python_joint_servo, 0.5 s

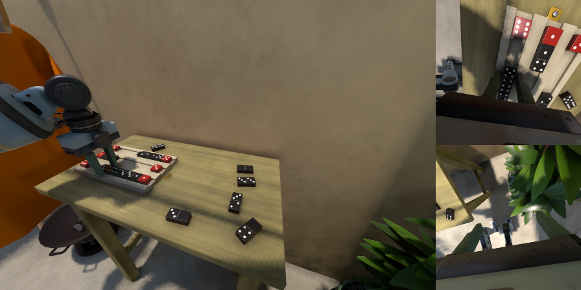R joints 161 43 -73 106 -61 115 -108, 484 -209 174, 0 0 -100, 0 -100 0, 110. L joints 142 79 -75 106 97 -109 -58, 500 463 31, 0 0 -100, 100 7 0, 32. Torso joints 76. Base. Camera 313 34 296, 80 33 -50, 38 -92 0
right.servo_j([2.805, 0.756, -1.278, 1.853, -1.065, 2.014, -1.881])
right.gripper.move(0.110)
left.servo_j([2.473, 1.383, -1.317, 1.853, 1.690, -1.897, -1.005])
left.gripper.move(0.032)
torso.move(0.076)
base.move(0.000, 0.000, 0.000)

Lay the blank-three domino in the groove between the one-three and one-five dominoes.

right.servo_j([2.803, 0.757, -1.280, 1.855, -1.067, 2.012, -1.882])
left.servo_j([2.546, 1.357, -1.344, 1.859, 1.724, -1.931, -0.963])
left.gripper.move(0.044)
torso.move(0.077)
